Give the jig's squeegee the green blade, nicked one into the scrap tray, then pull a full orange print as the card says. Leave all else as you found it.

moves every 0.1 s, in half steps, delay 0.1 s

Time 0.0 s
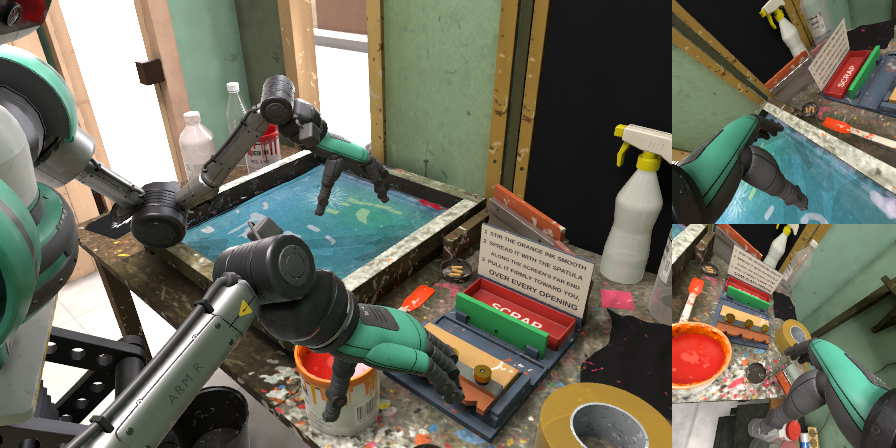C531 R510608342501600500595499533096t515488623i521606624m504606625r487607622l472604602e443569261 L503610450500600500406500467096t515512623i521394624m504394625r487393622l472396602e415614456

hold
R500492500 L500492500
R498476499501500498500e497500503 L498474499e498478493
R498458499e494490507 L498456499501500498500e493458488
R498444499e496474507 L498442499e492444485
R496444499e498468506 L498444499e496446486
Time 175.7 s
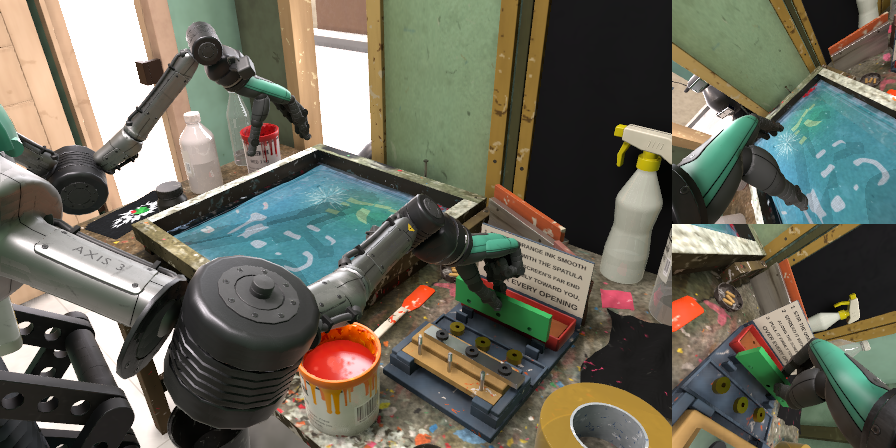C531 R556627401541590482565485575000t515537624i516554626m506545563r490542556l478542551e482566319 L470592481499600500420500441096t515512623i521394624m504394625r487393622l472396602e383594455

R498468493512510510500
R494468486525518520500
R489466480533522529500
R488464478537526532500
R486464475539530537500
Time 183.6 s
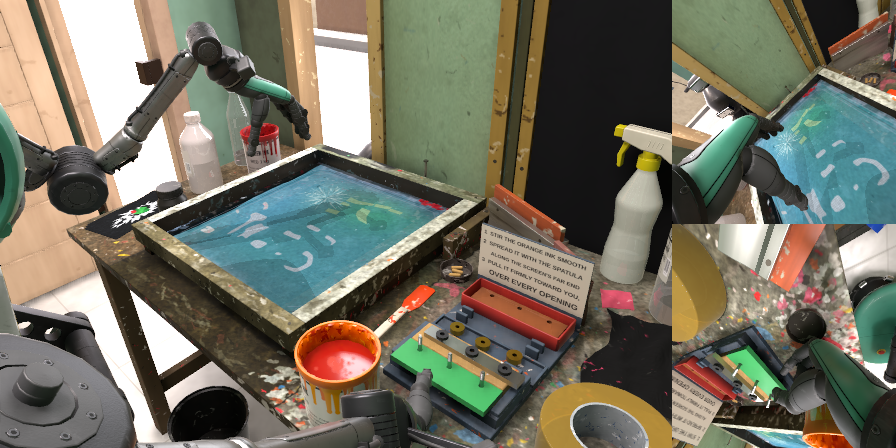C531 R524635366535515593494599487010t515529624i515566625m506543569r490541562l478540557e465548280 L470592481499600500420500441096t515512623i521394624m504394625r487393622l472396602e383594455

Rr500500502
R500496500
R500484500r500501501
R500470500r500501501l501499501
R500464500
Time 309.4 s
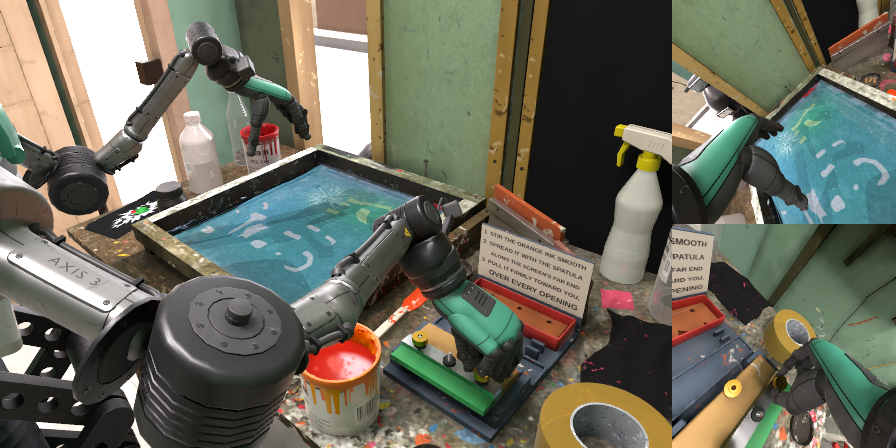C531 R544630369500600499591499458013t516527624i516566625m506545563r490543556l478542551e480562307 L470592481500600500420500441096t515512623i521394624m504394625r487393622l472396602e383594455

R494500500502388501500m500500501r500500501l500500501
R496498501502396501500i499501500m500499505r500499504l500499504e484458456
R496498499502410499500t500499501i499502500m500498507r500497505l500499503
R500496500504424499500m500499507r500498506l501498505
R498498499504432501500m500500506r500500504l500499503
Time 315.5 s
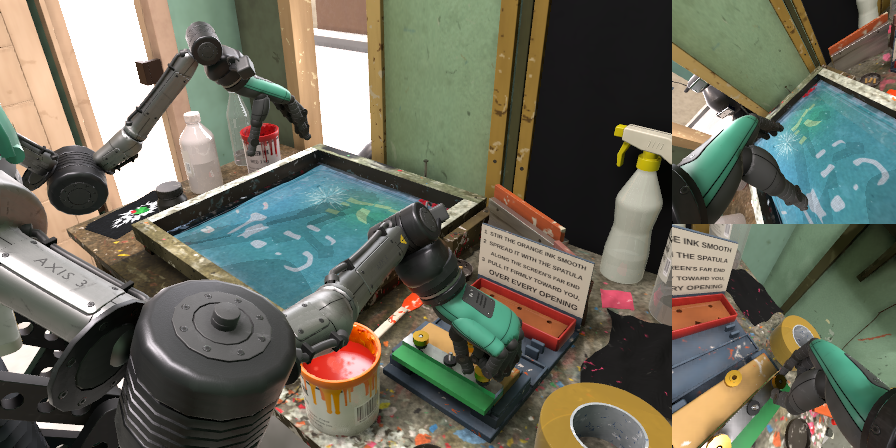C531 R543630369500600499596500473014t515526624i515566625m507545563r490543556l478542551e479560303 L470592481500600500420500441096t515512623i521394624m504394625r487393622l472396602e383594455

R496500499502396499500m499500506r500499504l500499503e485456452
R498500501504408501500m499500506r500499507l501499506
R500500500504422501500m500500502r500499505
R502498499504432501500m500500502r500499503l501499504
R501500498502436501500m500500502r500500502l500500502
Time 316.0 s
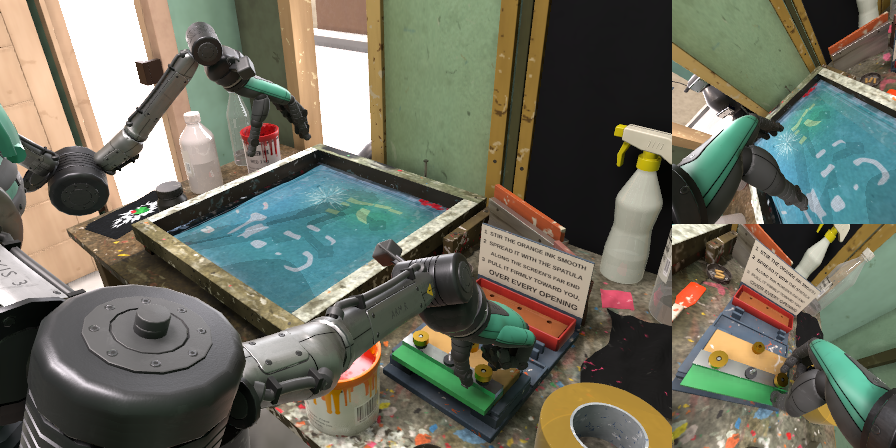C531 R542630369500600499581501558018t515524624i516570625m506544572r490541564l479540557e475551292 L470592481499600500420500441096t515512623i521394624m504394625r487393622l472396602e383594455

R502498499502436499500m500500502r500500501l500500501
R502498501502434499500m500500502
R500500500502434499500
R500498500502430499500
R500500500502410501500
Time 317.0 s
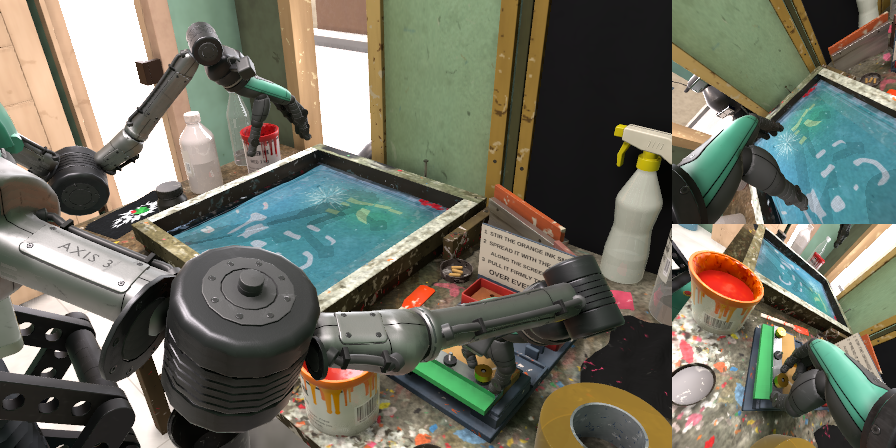C531 R543631368500600501454500589018t515523624i516570625m506544574r490540566l479539559e484561317 L470592481499600500420500441096t515512623i521394624m504394625r487393622l472396602e383594455

hold
hold
R501500498
Rt500504500i499497500
Rt500505500i499496500
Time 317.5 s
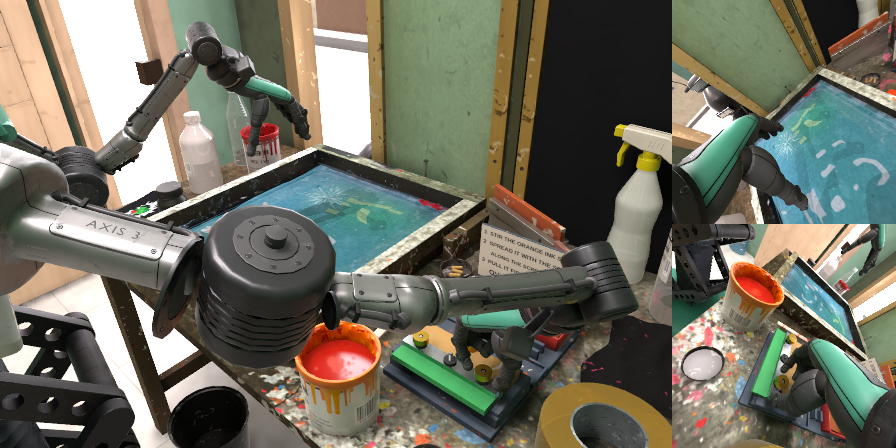C531 R543631368500600500437500577018t515523624i516570625m506544574r490540566l479539559e486560328 L470592481499600500420500441096t515512623i521394624m504394625r487393622l472396602e383594455

Rt500505500i500496500
Rt500505500i500495500
Rt500501500i500497500
Rt500504499i500495499m500500499r500500499
Rt501509497i502490497m500500497r500500497l500500498
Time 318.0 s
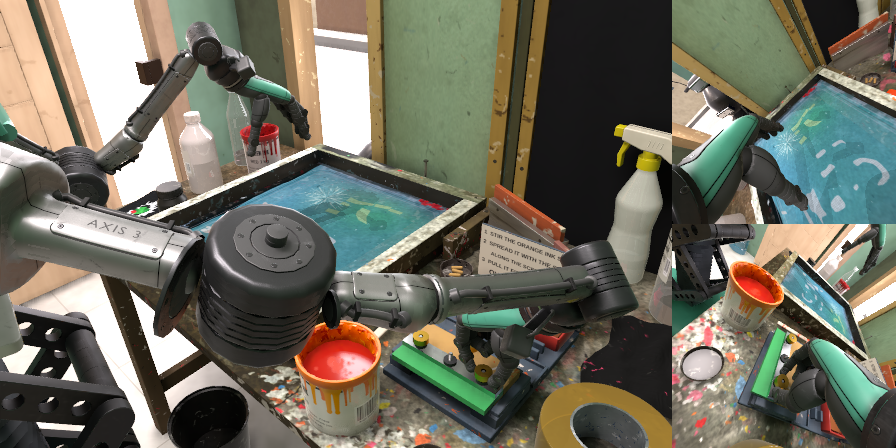C531 R543631368500600500437500577009t515530624i515565626m506544574r490540566l479539559e486560328 L470592481499600500420500441096t515512623i521394624m504394625r487393622l472396602e383594455

Rt500507498i501492498l501500497
R501500498500510500500m500500497r500500497
R501500498500542500500m500500497r500500497l501501498e491498431
R500498500500570500500i501492498m500500497r500500497l500500498
R499498498499590502500t501508498i502490497m500500497r500500497l500500498
R500498500499604502500t502510498i502488497m500500497r500500497l500500498
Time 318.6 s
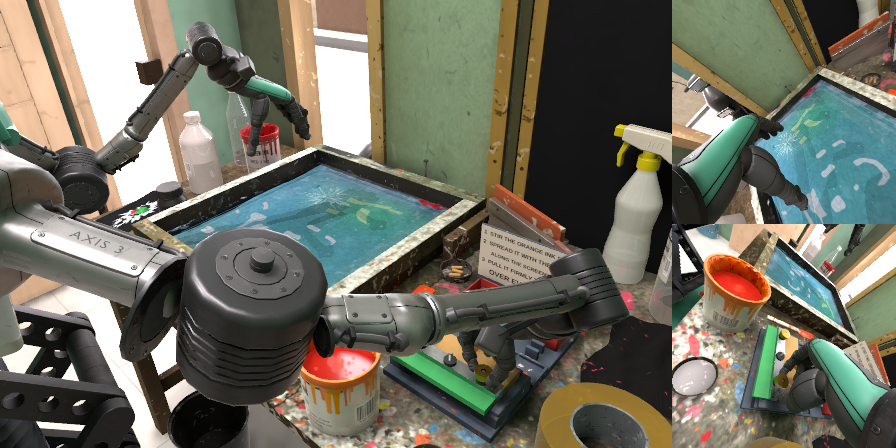C531 R543631368500600499459501591007t514532624i515564625m506544569r490540561l479540555e484560316 L470592481500600500420499441096t515512623i521394624m504394625r487393622l472396602e383594455

R500496500500606500500t503512497i502486496m500500497l500501498
R498496499500592500500t503513496i502484495m500500497r500501498l500501498
R498498499500576500500t503514495i502483494m500500497l500501498
R500498500500570500500r500501498
R500498500501568498500t503513496i502485495m500501498l500501499
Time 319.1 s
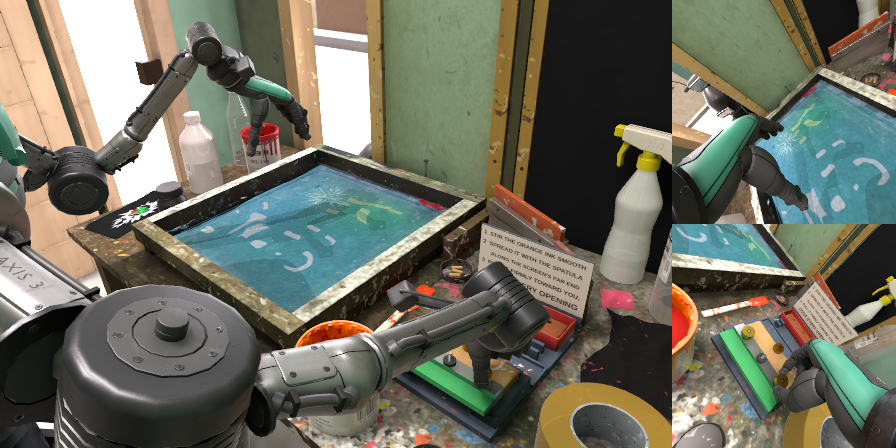C531 R543631368499600499539501592006t515533624i516564625m506544565r490541558l479541552e476554295 L470592481499600500420499441096t515512623i521394624m504394625r487393622l472396602e383594455

R500498500501566498500t502511497i501487496r499501499l500501499
R500498500500566500500t501506498i500492498
R500498500500570500500t501505498i500494498r499502499
R500498500498582499500r500501500
R502498501498594499500m500500501
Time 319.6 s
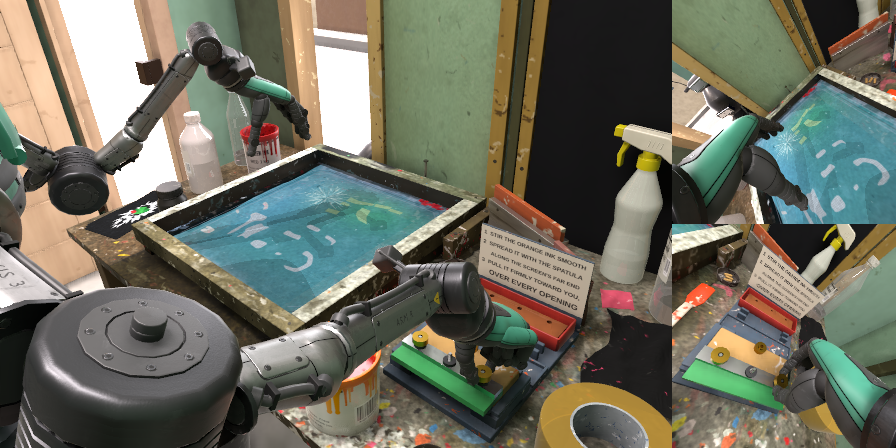C531 R543631369500600500584500554008t515532624i515564625m507545563r490542556l478542551e475552292 L470592481499600500420499441096t515512623i521394624m504394625r487393622l472396602e383594455

R502498501498606499500i501492498
R502498501498614499500t501508498i501491498e524542568
R504498501498620499500t502510497i502490497
R504498501498622499500t502512497i502488497m500500499
R502498501498622501500t502515496i501488496e522538609
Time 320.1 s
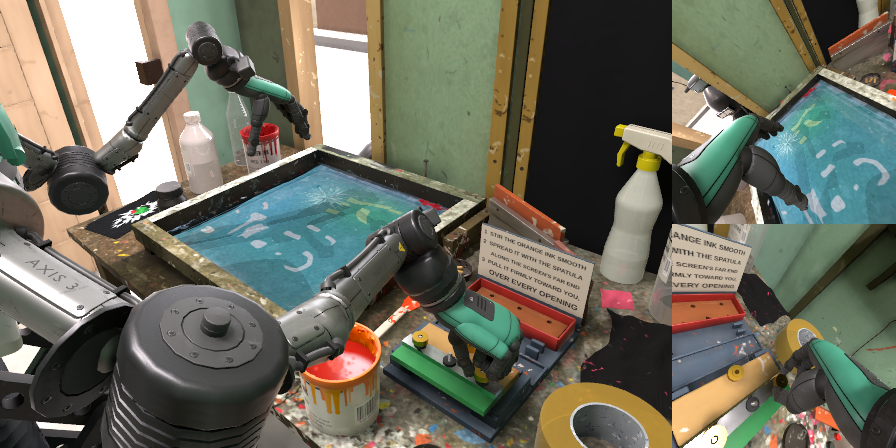C531 R543631369500600500593500463008t515531624i516562625m507545563r490543556l478542551e479561305 L470592481500600500420500441096t515512623i521394624m504394625r487393622l472396602e383594455

R502498501498620501500t503517495i502487496
R500498500498590501500i502487496
R498498499499544502500r500501499
R500498500499512502500t503514496i501489497
Rt503512497i501491497
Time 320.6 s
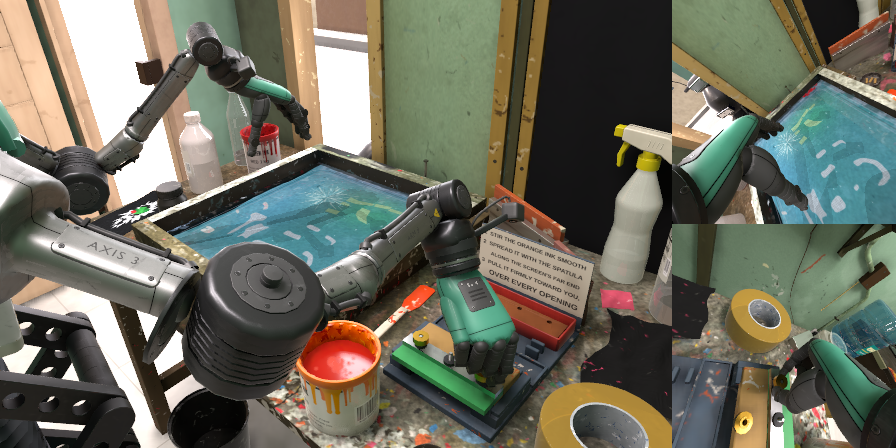C531 R543631369500600500534500406007t515531624i516562625m507545562r490543556l478542551e483568327 L470592481499600500420499441096t515512623i521394624m504394625r487393622l472396602e383594455

Rt502507498i500496498
Ri500496499
R500498500500502500500t501503499i500498499
R500496500500504500500t499500500i500499500
R500496500501476498500t500499500i501500500
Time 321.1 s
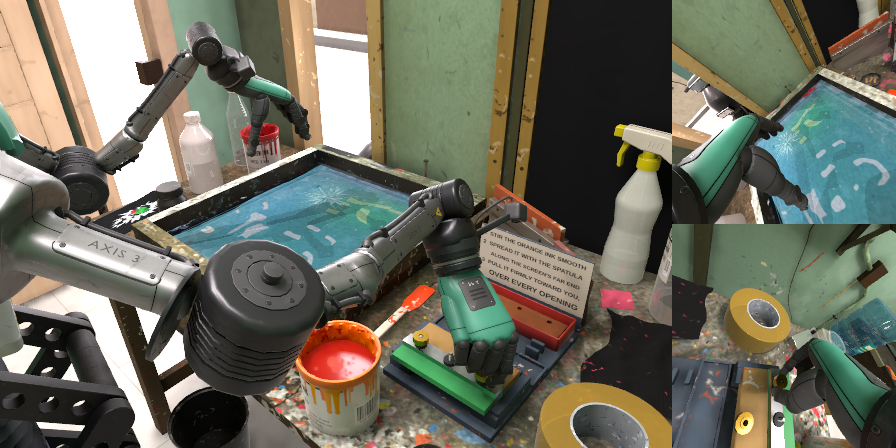C531 R544631369500600499533499405009t516531624i515563625m507545562r490543556l478542551e483568328 L470592481499600500420499441096t515512623i521394624m504394625r487393622l472396602e383594455

R500498500502432499500t500499500i500501500
R497500497502400501500t500498500i500502500
R494500498500388500500t500497500i500503500e486464398
R496500499500386500500t500495500i500504500m500499505r500499502l500499501
R496500499502386501500t500496500i500504500m500498507r500498506l501498505
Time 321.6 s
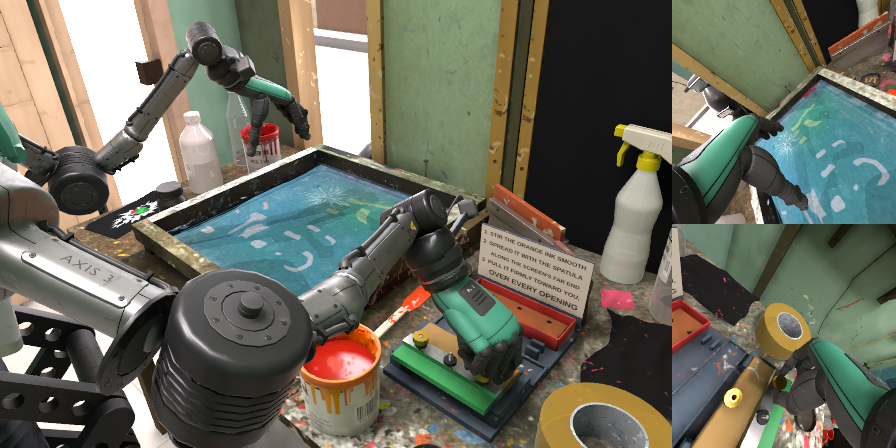C531 R544630369500600499581499441013t516527624i515566625m507545562r490543556l478542551e481564312 L470592481499600500420499441096t515512623i521394624m504394625r487393622l472396602e383594455

R496500499502388501500m500498508r500498504l500498504
R496500499502388501500m500500506r500498506l501499506
R496500499504396501500m500501505r500499505e485458454
R498500499504412501500m500500502l501499504
R501498498504426499500m500500502r500500502l500500502
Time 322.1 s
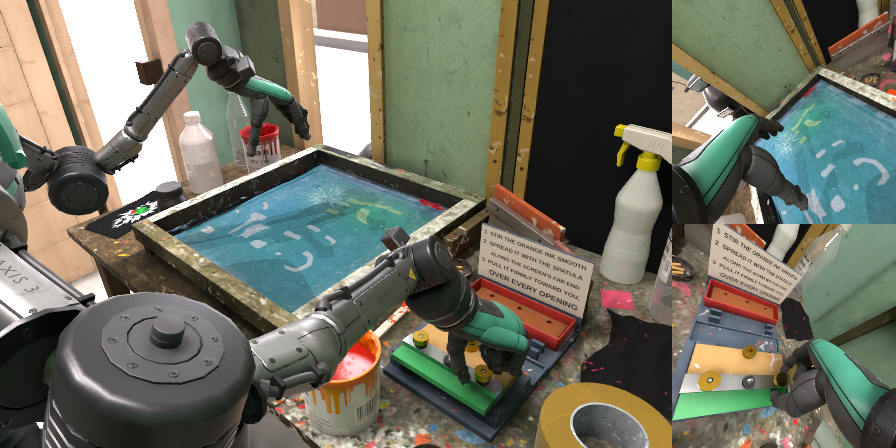C531 R542631369499600498593501536018t515523624i515570625m507543573r490540563l479540558e476553294 L470592481499600500420499441096t515512623i521394624m504394625r487393622l472396602e383594455

R501500498502430499500r500500501l500500501
R502498499502434501500r500500501
R502498499502436501500
R502500501502434499500
R500500500502426499500e514518529
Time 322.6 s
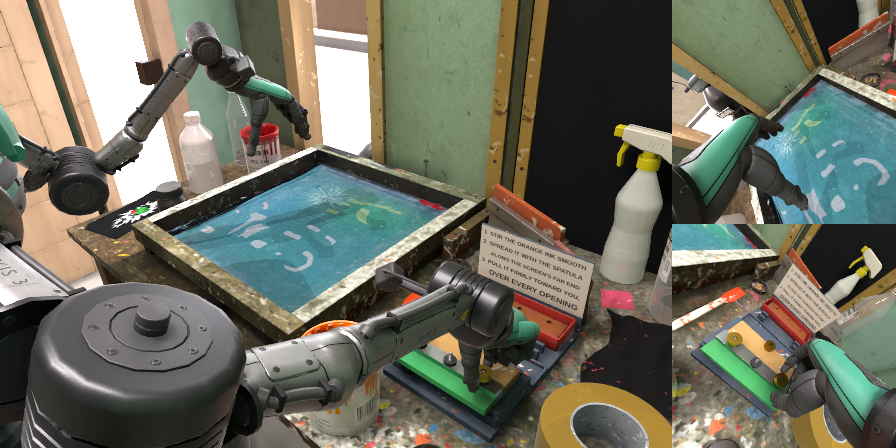C531 R543631368500600499555501584018t515523624i515570625m507543574r490540566l479539560e476552293 L470592481500600500420500441096t515512623i521394624m504394625r487393622l472396602e383594455

R500500500502418501500
R502498501502410499500
R500500500502398499500
R500500500502406499500
R499500502500444500500
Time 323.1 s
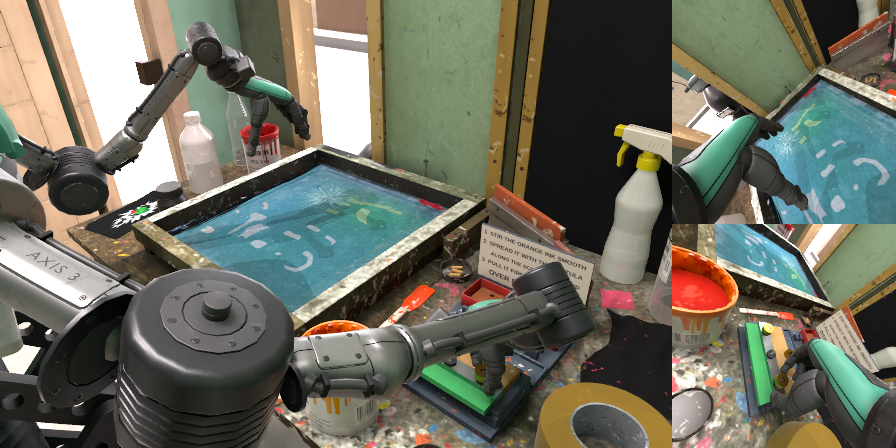C531 R543631368500600500482500598018t515523624i515570625m507543574r490540566l479539560e481559307 L470592481499600500420500441096t515512623i521394624m504394625r487393622l472396602e383594455

hold
hold
hold
hold
Rt500501500
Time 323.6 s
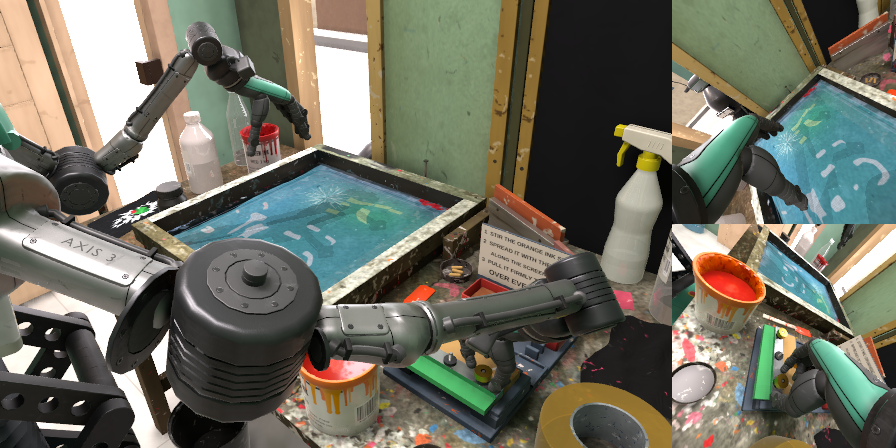C531 R543631368500600500459500591018t515523624i515570625m507543574r490540566l479539560e484560316 L470592481500600500420500441096t515512623i521394624m504394625r487393622l472396602e383594455

Rt500505500i500496500
hold
Rt499504500
Rt500504500i500496500
Ri500496500
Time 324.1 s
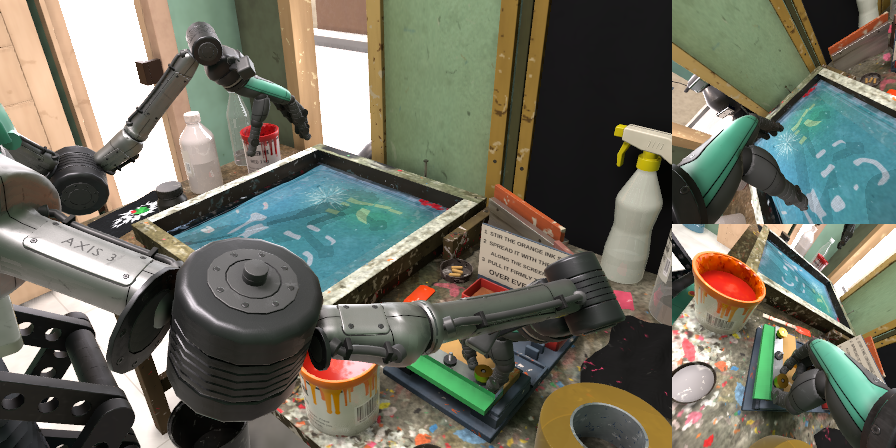C531 R543631368500600499459501591012t515528624i516567625m507543574r490540566l479539560e484560316 L470592481499600500420500441096t515512623i521394624m504394625r487393622l472396602e383594455

Rt500501500i499500500
Rt500503499i500496499m500500499r500500499
Rt500509497i501490497m500500497r500500497l500500498
Rt501515495i503484495l501500497
R501498498500502500500m500500497r500500497
R498498499500536500500t501514496i502484495m500500497r500500497l501501497e488488450
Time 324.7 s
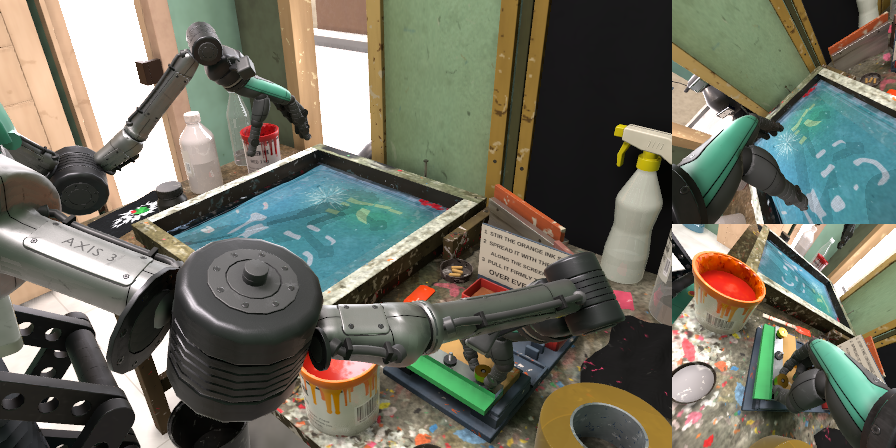C531 R543631368500600499459501591006t515533623i516564625m507543572r490540563l479539557e484560316 L470592481499600500420499441096t515512623i521394624m504394625r487393622l472396602e383594455

R498498499500580500500i502484495m500500497r500500497
R498498499500598500500m500500497r500500497l500500498
R498498499500596500500m500500497r500500497l500500498
R500498500500588500500
R500498500500578500500t503513496m500500497r500501498l500501498
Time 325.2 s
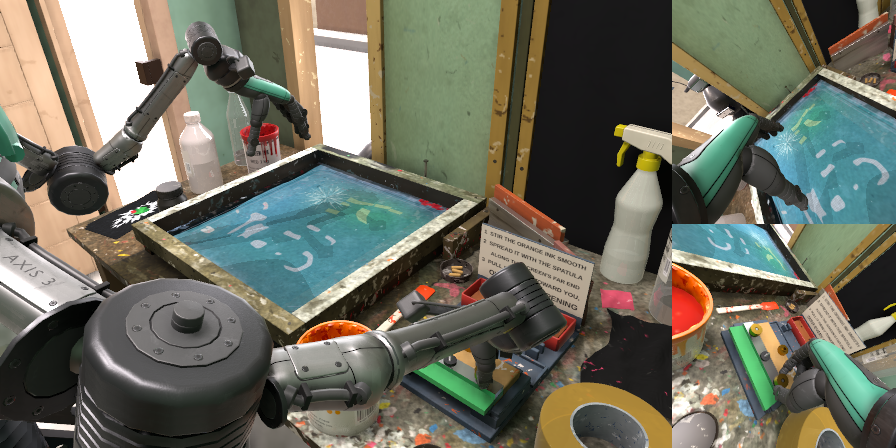C531 R543631368500600499527501596006t514533624i516564625m507543567r490540559l479540554e478555298 L470592481500600500420500441096t515512623i521394624m504394625r487393622l472396602e383594455

R498498499500570500500
R498498499500566500500
R498498499500566500500m500501498r499501499l500501499
R499498502498568499500
R500498500498570499500
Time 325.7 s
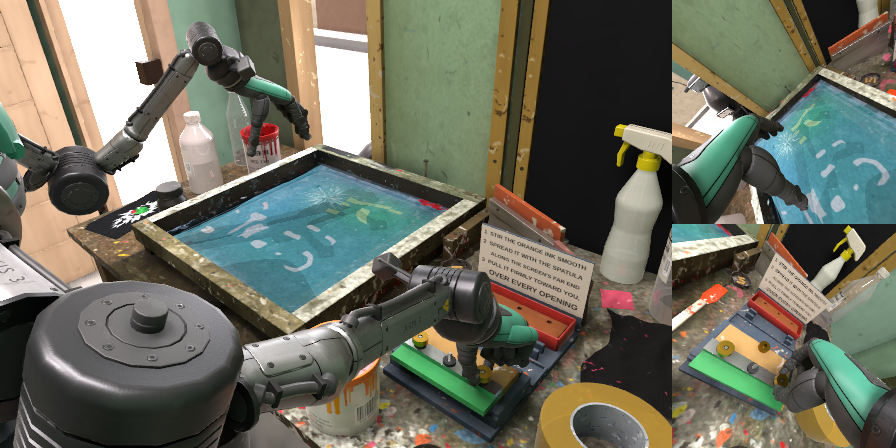C531 R542631369500600500577500563006t515533624i516564625m507544564r490541557l478541552e475550292 L470592481499600500420499441096t515512623i521394624m504394625r487393622l472396602e383594455

R502498501500582500500m500501499r500501499l500500499
R502498501500598500500
R502498501498610499500
R502498501498614499500e527540573
R502498499498614499500
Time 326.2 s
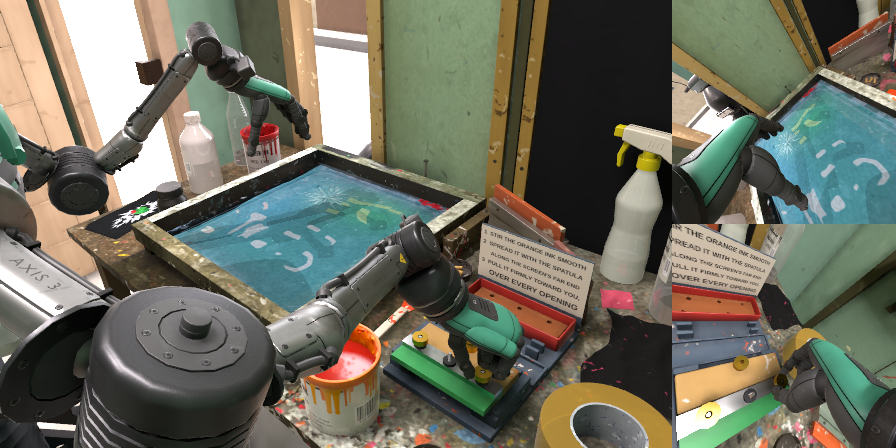C531 R543631369500600500599500486007t516532624i516563625m507545562r490542556l478542551e478557299 L470592481499600500420500441096t515512623i521394624m504394625r487393622l472396602e383594455

R502498499498612501500t502515495r500501500
R502498501498612501500
R502498501498612501500
R500498500498584501500t505517495i502487496
R498498499498540501500
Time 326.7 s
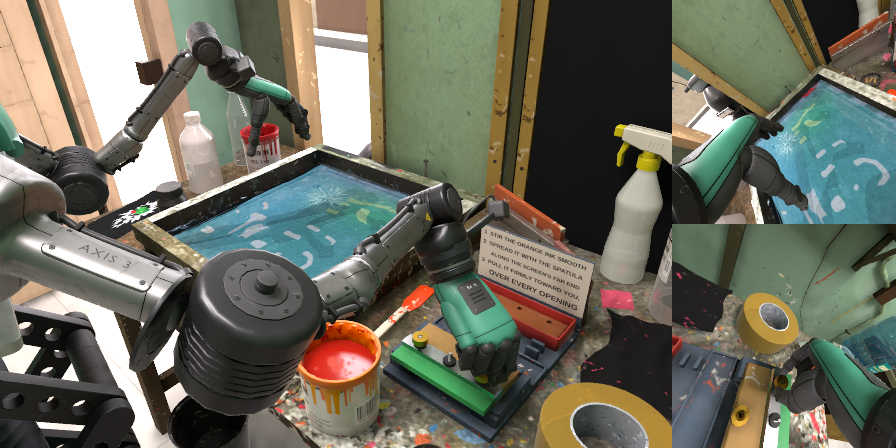C531 R544631369500600500542500409007t512531624i516562625m507545562r490543556l478542551e483567323 L470592481499600500420500441096t515512623i521394624m504394625r487393622l472396602e383594455

hold
hold
R498498499500500500500t507515495i501487496
R500496500500504500500t503508498i500494498
R500496500500500500500t499500500i500501500e503492497
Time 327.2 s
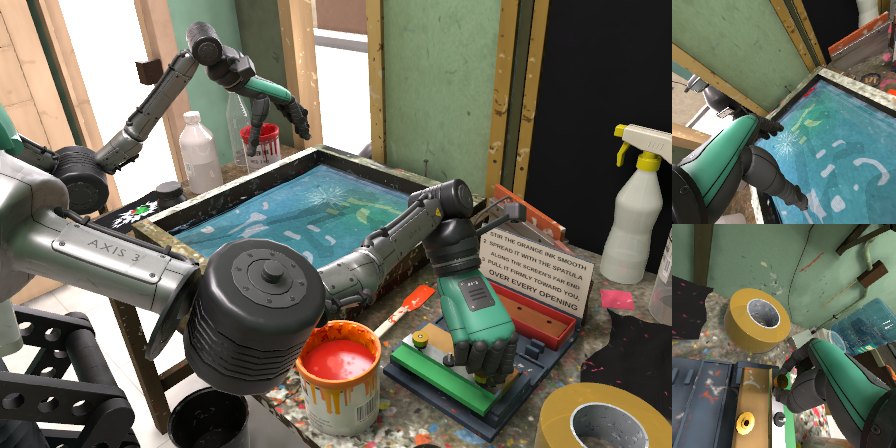C531 R543631369500600499533499406007t513532624i517562625m507545562r490543556l478542551e483568328 L470592481499600500420499441096t515512623i521394624m504394625r487393622l472396602e383594455

R500496500500464500500t500499500e503486463
R498498499502426501500t500498500i500501500
R497498497502406501500t501498500i500501500
R496500499502402501500t500497500i500503500
R498500499501400498500t501495500i499505500m500499505r500500503l500499501
